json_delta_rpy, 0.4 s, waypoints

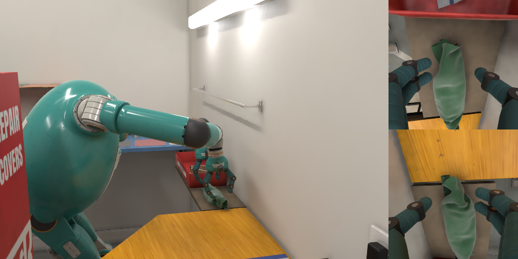R 522 -173 770, 13 -2 -99, -98 13 -13, 61, tips 0 -40 145, 12 39 147, -12 39 147. L 538 7 769, 13 -3 -99, 98 -13 13, 61, tips 0 40 145, 12 -38 146, -12 -39 147. Base. Camera 0 -1480 1276, 30 94 -18, 95 -30 0

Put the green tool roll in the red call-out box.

{"right": {"position": {"x": 0.1, "y": -3.7, "z": -50.4}, "rotation": {"roll": 0.5, "pitch": 6.3, "yaw": 1.0}, "thumb": {"thumb_x": 0.0, "thumb_y": 0.6, "thumb_z": 0.0}, "index": {"index_x": 0.0, "index_y": 0.3, "index_z": 0.0}, "middle": {"middle_x": 0.0, "middle_y": -0.5, "middle_z": 0.0}}, "left": {"position": {"x": 1.5, "y": -0.9, "z": -50.0}, "rotation": {"roll": 1.1, "pitch": 6.2, "yaw": 1.3}, "thumb": {"thumb_x": 0.0, "thumb_y": 0.8, "thumb_z": 0.0}, "index": {"index_x": 0.0, "index_y": -0.1, "index_z": 0.0}, "middle": {"middle_x": 0.0, "middle_y": -0.4, "middle_z": 0.0}}}
